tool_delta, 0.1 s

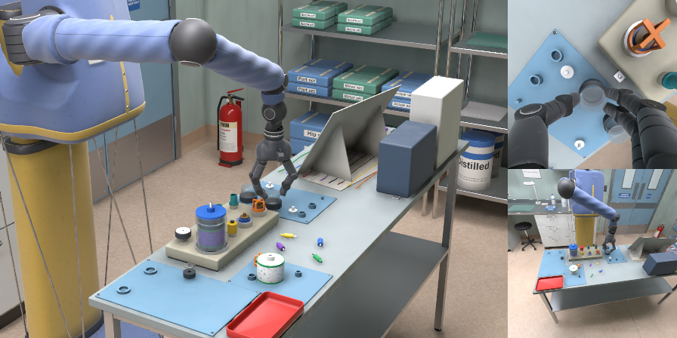R 57 1024 2308, -1 100 0, -98 -1 -20, 38, tips 0 -31 176, 15 29 177, -15 30 178. Base. Camera 1052, 0 38 92, 100 0 0

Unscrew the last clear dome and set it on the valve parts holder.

R499498511501500503485t500521493i500484495m500484496 B500500500
